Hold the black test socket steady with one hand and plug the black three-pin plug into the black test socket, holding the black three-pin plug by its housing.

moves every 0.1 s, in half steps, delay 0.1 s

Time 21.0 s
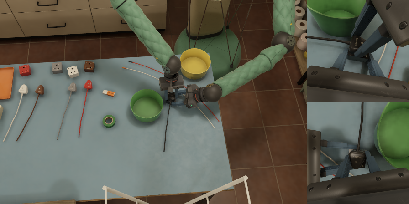C563 R521863439503596473401499485039e449742534 L525868441421559516519499598049e667841511

R500494503
R500490503
R502488504
hold
hold
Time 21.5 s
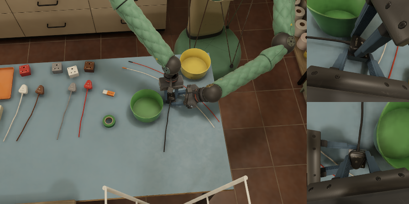C563 R521863439503597474401499485039e449741534 L524868441420558517520499598049e668841511

R502494504
R502498504500500500512 L503500503498500499519
hold
hold
hold
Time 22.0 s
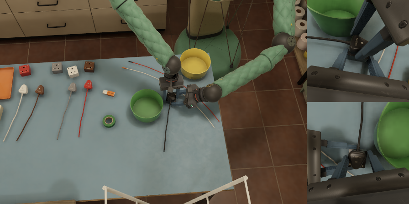C563 R521863439503596474401499485051e449741534 L525868441421559516520499598069e668841511

hold
hold
R500494503 L503494503
R500476506 L513482500
R501452508 L523468498
R501426511 L535452496
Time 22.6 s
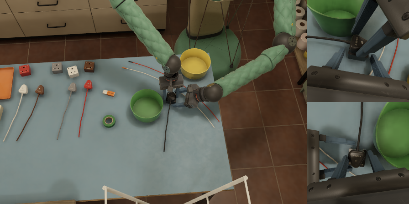C563 R521858440503597474401499485051e447740537 L527866440421559516520499598068e670840510

R500412516 L542440494
R500406516 L549428492
R500408513 L548424493
R499422510 L543430492
R499440510 L531444495
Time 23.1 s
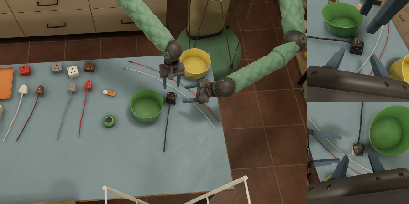C563 R521836443503596474401499485051e443736548 L538848438421559516519500598068e681832508

R501466508 L517468499
hold
R502496501
hold
hold
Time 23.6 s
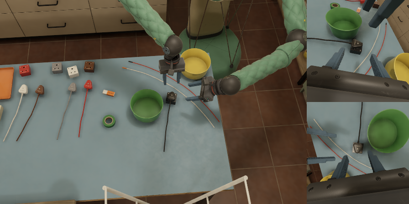C563 R521832443503597474401499485051e442735549 L540845437421559516520499598068e682831507

hold
hold
hold
hold
hold
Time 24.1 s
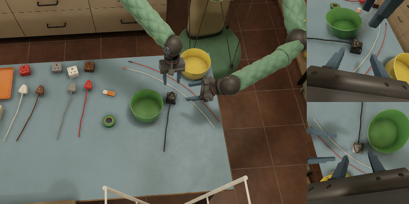C563 R521832443503597474401499485051e442735549 L540845438421559516520500598068e682831507

hold
hold
hold
hold
hold
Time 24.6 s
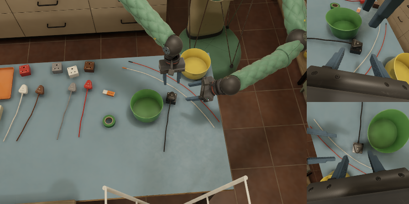C563 R521832443503597474401499485051e442735549 L540845438421559516520499598068e682831507

done
